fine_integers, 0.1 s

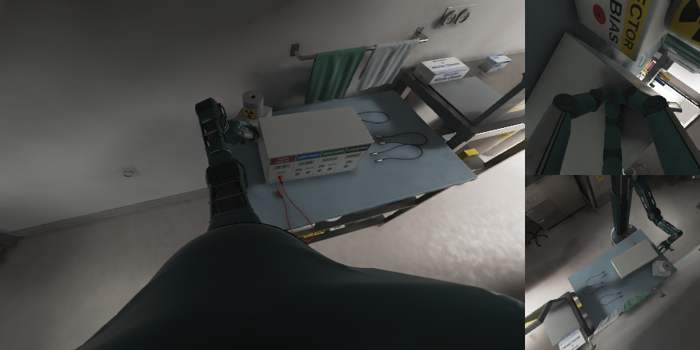R 653 -108 133, 16 -83 -53, 10 -52 85, 0, tips 0 -10 153, 6 4 153, -5 3 152. Base. Camera 97 -9 750, 50 -12 -86, -22 -98 0
65293,-10771,13343,21217,1943,1091,0,0,-1033,15349,621,358,15278,-549,317,15198,0,0,0

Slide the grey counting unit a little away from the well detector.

65365,-12670,13392,21172,1811,994,415,0,-815,15252,34,-18,15074,-1884,1122,15804,-8,0,-4
